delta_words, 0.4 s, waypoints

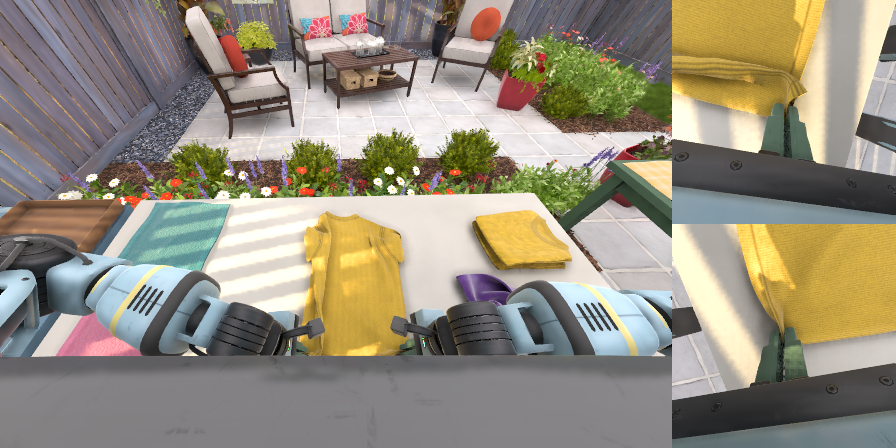R 152 553 92, -25 97 4, 0 -4 100, 4. L -75 551 87, 28 96 3, -1 4 -100, 4. Base. Head 0 52. Camera 1362, 0 78 62, 100 0 0

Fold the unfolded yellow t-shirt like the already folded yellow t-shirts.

R down 7 near 14 tipnear 2 open 15 L down 7 near 14 tipnear 2 open 15 B500500500 E501500
